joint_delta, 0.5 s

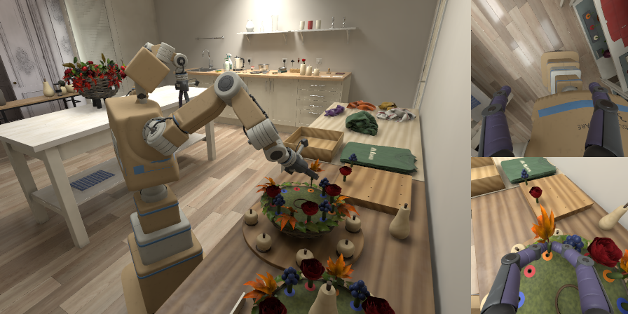R joints 133 19 115 99 70 -12 -119, 476 -560 177, 76 1 -64, 2 -100 0, 2, tips 0 -9 145, 0 9 146. L joints 153 17 -93 110 -81 60 -83, 251 130 315, 0 0 -100, 0 -100 0, 126, tips 0 75 146, 0 -74 147. Torso joints 435. Base. Camera -166 -1174 648, 43 80 -42, 87 -49 -4

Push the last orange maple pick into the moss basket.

R507511517496489510488498t500510495i500485492 L502499499497498502497500 T499
